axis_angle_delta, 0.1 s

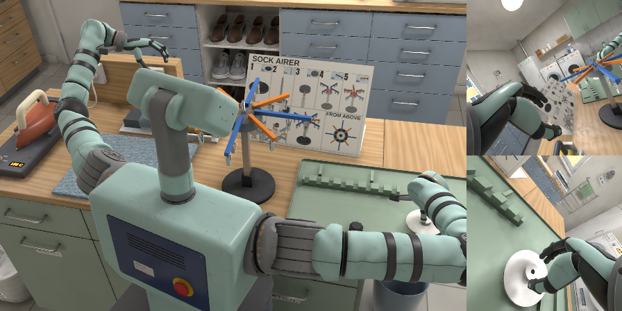R 526 -426 929, 3 -10 -99, 100 -5 3, 41, tips 12 13 105, 20 66 105, 5 66 105. L 516 427 1215, 4 -54 -84, -64 64 -43, 48, tips 13 -9 104, 18 -70 105, 3 -70 105. Base. Camera -454 -434 1879, 65 41 -64, 48 -87 -7

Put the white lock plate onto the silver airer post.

right position: 0.0 -0.1 -1.7; rotation: -0.47 -0.16 -0.87 0.1; gripper: 4.1; thumb: 0.0 0.0 0.0; index: 0.0 0.0 0.0; middle: 0.0 0.0 0.0
left position: 0.0 0.0 0.0; gripper: 4.8; thumb: 0.0 0.0 0.0; index: 0.0 0.0 0.0; middle: 0.0 0.0 0.0
